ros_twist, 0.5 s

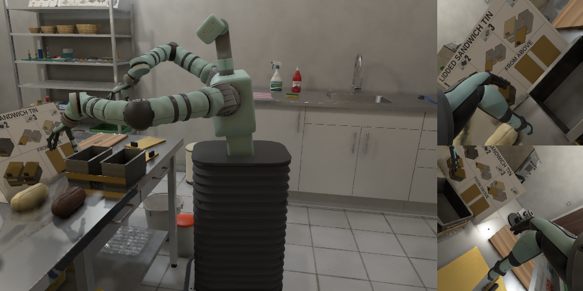R 520 -100 241, 0 0 -100, 100 0 0, 81, tips 13 -10 103, 18 89 104, 3 90 105. L 644 223 143, 0 0 -100, -96 29 0, 81, tips 13 10 103, 18 -89 104, 3 -89 105. Base. Camera 90 1442 538, -1 -96 -29, -100 1 2

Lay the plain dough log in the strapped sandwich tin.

right_twist: {linear: {x: 0.000, y: 0.001, z: 0.000}, angular: {x: 0.00, y: 0.00, z: 0.00}}
right_gripper: {position: 0.081}
right_thumb: {thumb_x: 0.000, thumb_y: 0.000, thumb_z: 0.000}
right_index: {index_x: 0.000, index_y: 0.000, index_z: 0.000}
right_middle: {middle_x: 0.000, middle_y: 0.000, middle_z: 0.000}
left_twist: {linear: {x: 0.064, y: 0.169, z: -0.056}, angular: {x: 0.01, y: 0.00, z: 0.69}}
left_gripper: {position: 0.081}
left_thumb: {thumb_x: 0.000, thumb_y: 0.000, thumb_z: 0.000}
left_index: {index_x: 0.000, index_y: 0.000, index_z: 0.000}
left_middle: {middle_x: 0.000, middle_y: 0.000, middle_z: 0.000}
cmd_vel: {linear: {x: 0.000, y: 0.000}, angular: {z: 0.000}}
